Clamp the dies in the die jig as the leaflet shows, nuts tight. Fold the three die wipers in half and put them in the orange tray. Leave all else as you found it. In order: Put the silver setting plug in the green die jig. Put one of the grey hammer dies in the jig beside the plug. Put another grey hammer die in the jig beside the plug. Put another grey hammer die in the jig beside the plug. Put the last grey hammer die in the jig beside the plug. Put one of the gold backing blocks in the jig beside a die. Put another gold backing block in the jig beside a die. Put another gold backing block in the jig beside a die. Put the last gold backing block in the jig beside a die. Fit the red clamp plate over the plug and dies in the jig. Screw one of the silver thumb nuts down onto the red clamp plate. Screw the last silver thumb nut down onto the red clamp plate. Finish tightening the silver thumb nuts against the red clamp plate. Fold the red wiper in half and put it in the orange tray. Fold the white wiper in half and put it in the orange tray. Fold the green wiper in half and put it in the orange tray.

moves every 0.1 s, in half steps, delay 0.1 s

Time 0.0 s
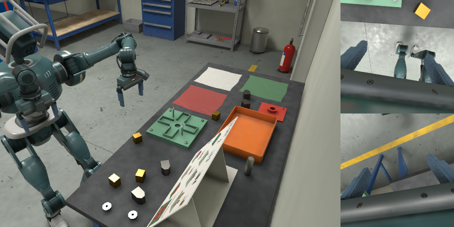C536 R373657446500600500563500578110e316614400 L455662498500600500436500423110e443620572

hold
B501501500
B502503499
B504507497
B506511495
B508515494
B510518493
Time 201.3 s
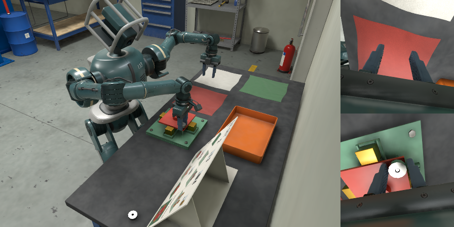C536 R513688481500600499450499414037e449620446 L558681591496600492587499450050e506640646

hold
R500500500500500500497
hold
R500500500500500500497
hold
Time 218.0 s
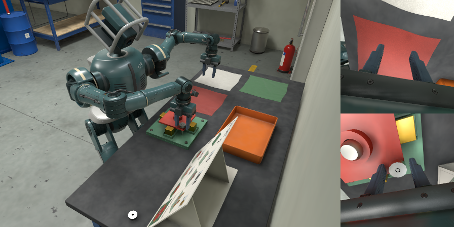C536 R513688482499600498586500450045e450632443 L558681591496600492587499450050e506640646

hold
hold
R500500500500500500497
hold
R500500500500500500497
hold
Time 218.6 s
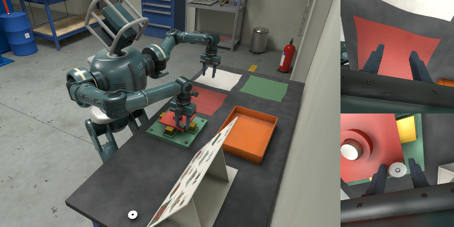C536 R513688481499600498586500450040e450632443 L558681591496600492587499450050e506640646

R500500500500500500497
hold
R500500500500500500497
hold
R500500500500500500497
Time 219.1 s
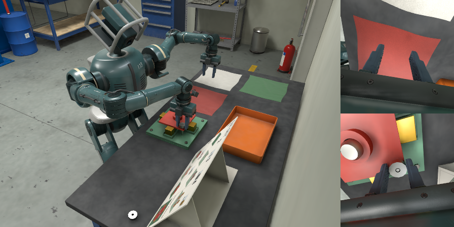C536 R513688481499600498586500450034e450632443 L558681591496600492587499450050e506640646

hold
R500500500500500500497
hold
R499500502500500500497
hold
R500500500500500500497
hold
R500500500500500500497
hold
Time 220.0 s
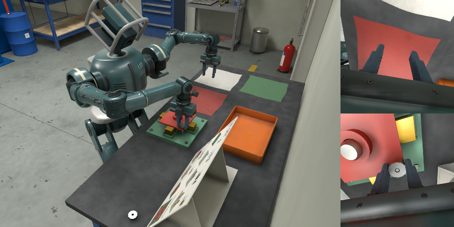C536 R513688481499600498586500450029e450632443 L558681591496600492587499450050e506640646

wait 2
R500500500500508500500
R500500500500520500500
R500500500501528498500
R500500500500532497500
R500500500498532499500
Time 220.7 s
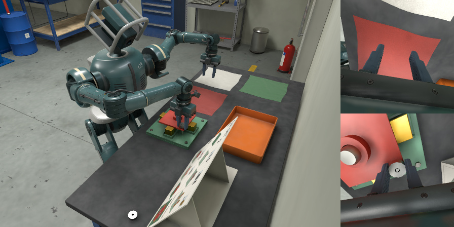C536 R513688481499600498578500437029e450631443 L558681591496600492587499450050e506640646

R500500500498532499500
R500500500498532499500
R500500500498532499500
R500500500500532497500
R500500500500532497500
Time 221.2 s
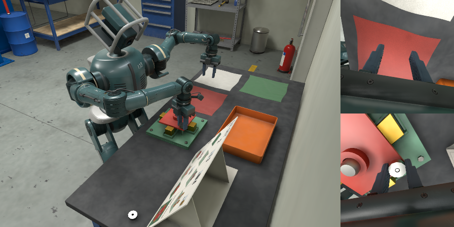C536 R513688481499600498557499418029e450631443 L558681591496600492587499450050e506640646

R500500500498532499500
R499500502498532499500
R500500500498532499500
R500500500498532499500
R500500500498532499500
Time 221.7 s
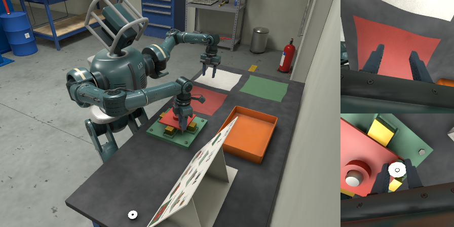C536 R513688481499600498528499404029e450630443 L558681591496600492587499450050e506640646

R500500500498532499500
R500500500500532497500
R500500500500532497500
R500500500500524500500
R500500500500512500500
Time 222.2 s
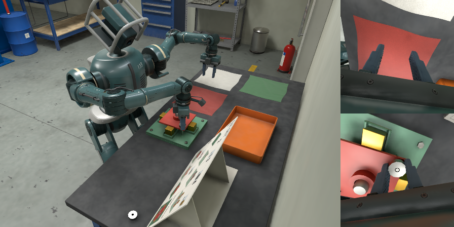C536 R513688481499600498502499400029e449629443 L558681591496600492587499450050e506640646

hold
hold
R500500500500504500500
R500500500498530499500
R500500500498560499500
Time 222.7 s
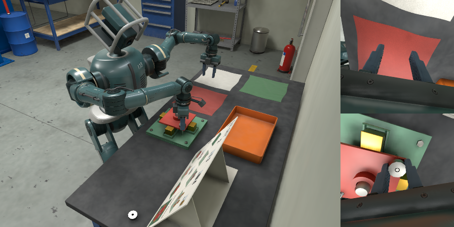C536 R513688481499600499491499400029e449629443 L558681591496600492587499450050e506640646

R498500499498574499500
R498500499498576499500
R500500500500576497500
R500500500500578497500
R500500500500578497500
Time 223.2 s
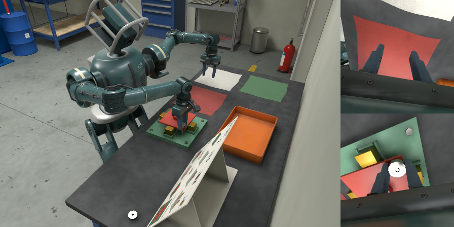C536 R513688481499600499435499424029e449627444 L558681591496600492587499450050e506640646

R500500500498576499500
R500500500498576499500
R500500500500576497500
R500500500500576497500
R500500500500576497500
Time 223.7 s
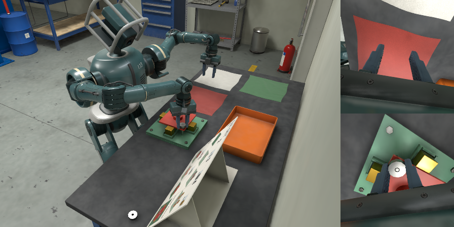C536 R513688481499600498401499484029e449624445 L558681591496600492587499450050e506640646

R500500500500578497500
R500500500500578497500
R500500500500572497500
R500500500500546497500
hold
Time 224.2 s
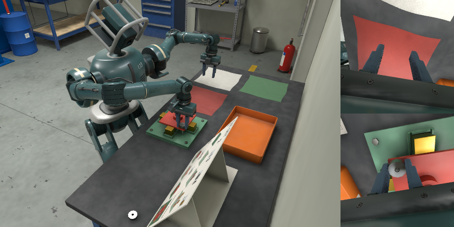C536 R513688481499600498412500548030e449621446 L558681591496600492587499450050e506640646

hold
hold
R500500500500500500516
hold
hold
hold
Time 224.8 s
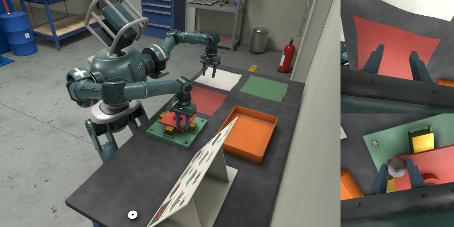C536 R513688481499600498414500551040e449620446 L558681591496600492587499450050e506640646

hold
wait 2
R500500500500474500500
R500500500500426503500
R500500500500390503500
R501500498500378503500
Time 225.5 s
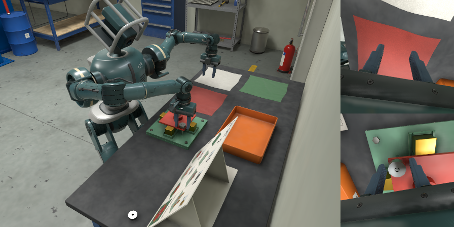C536 R513688482499600498404499529045e449622446 L558681591496600492587499450050e506640646

R500500500500376503500
R500500500499376504500
R500502500499376504500
R502502501500376503500
R499502502500376503500
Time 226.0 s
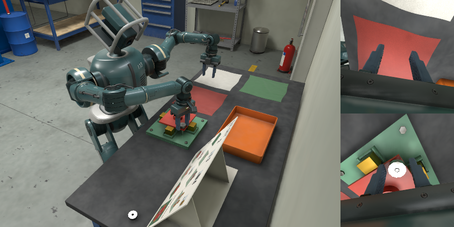C536 R513688481499600498432498427045e450627444 L558681591496600492587499450050e506640646

R498502503500376503500
R501500498500546500500
hold
hold
hold
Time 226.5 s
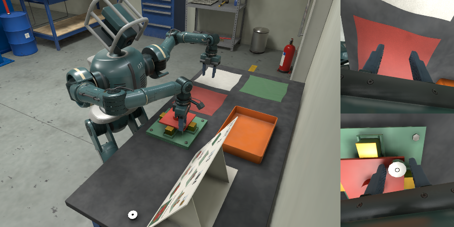C536 R513688481499600498453498412045e450628444 L558681591496600492587499450050e506640646

R500500500
R500500500498502499523
R500500500498504499500
R500500500500508500500
R500500500500508500500
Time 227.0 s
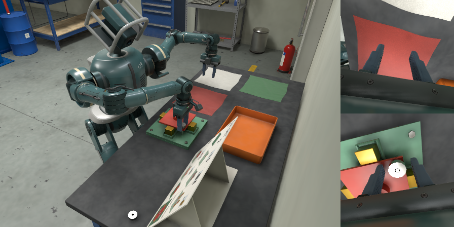C536 R513688481499600497450497413060e450628444 L558681591496600492587499450050e506640646

R502500501500508500500
R500500500500508500500
R500500500500508500500
R500500500500508500500
R500500500500508500500
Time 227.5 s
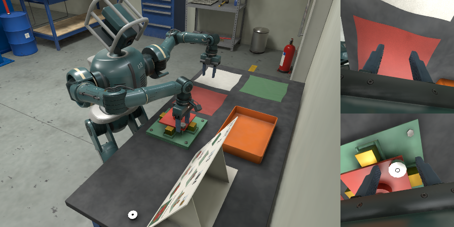C536 R513688481499600498444498417068e450628444 L558681591496600492587499450050e506640646

R500500500500508500500
hold
hold
hold
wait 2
R500500500500478500500
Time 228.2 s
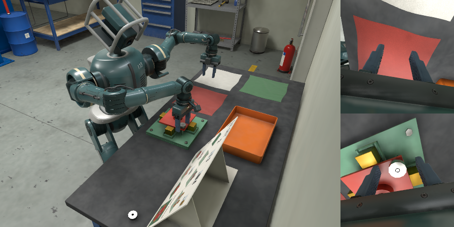C536 R513688481499600498440498420068e450628444 L558681591496600492587499450050e506640646

R499500502500434503500
R497500500500400503500
R500500500500388503500
R500500500500386503500
R500500500500384503500
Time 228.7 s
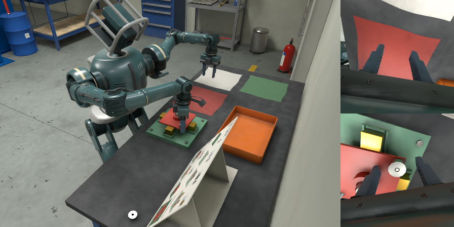C536 R513688481499600498508498400068e450630443 L558681591496600492587499450050e506640646

R498502499500384503500
R500502500500384503500
R499500502500406503500
R500500500499450502500
hold
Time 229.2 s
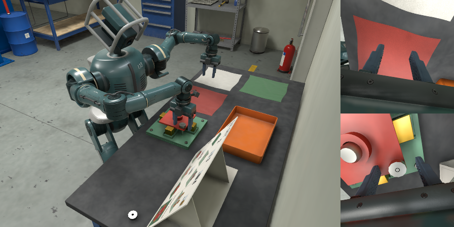C536 R513688481500600498586499449068e450633442 L558681591496600492587499450050e506640646

R500500500500498500500
hold
hold
R500500500500500500497
hold
R500500500500500500497
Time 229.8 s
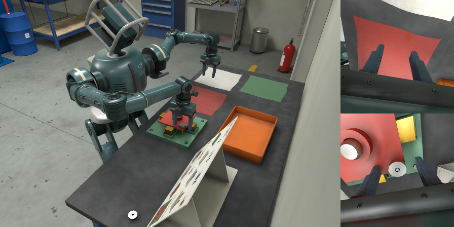C536 R513688481500600498586499450065e450633442 L558681591496600492587499450050e506640646

R500500500500502500497
hold
R500500500500500500497
hold
R500500500500500500497
